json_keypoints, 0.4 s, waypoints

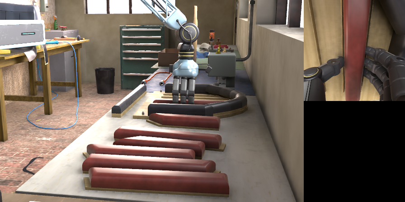R 527 629 42, 0 -6 -100, 22 -97 6, 39, tips 0 -33 175, 30 30 177, 0 30 177, -30 30 177. Camera 1006 -846 394, -38 90 -22, 92 39 0
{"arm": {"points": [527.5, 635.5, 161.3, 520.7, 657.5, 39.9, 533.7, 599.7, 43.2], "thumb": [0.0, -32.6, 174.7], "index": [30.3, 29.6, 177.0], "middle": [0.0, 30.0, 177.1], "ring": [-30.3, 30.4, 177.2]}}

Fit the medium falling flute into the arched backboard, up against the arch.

{"arm": {"points": [529.4, 635.2, 162.0, 522.4, 658.4, 40.6, 535.5, 598.6, 43.9], "thumb": [0.0, -33.6, 174.7], "index": [30.3, 30.7, 177.0], "middle": [0.0, 31.1, 177.1], "ring": [-30.3, 31.5, 177.2]}}
